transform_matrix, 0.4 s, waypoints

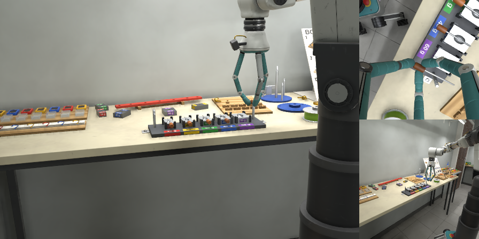R 341 -289 84, 0 0 -100, 75 -66 0, 12, tips 0 -15 199, 10 5 201, -10 5 201. Base. Camera -183 697 342, 61 -75 -27, -78 -63 -3
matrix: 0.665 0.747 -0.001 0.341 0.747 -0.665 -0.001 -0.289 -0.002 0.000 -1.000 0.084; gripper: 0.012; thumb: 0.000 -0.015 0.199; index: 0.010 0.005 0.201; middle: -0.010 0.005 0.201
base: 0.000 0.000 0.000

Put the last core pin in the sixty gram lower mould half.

matrix: 0.652 0.758 -0.002 0.337 0.758 -0.652 -0.001 -0.275 -0.002 -0.001 -1.000 0.076; gripper: 0.000; index: 0.001 0.003 0.198; middle: -0.001 0.004 0.198
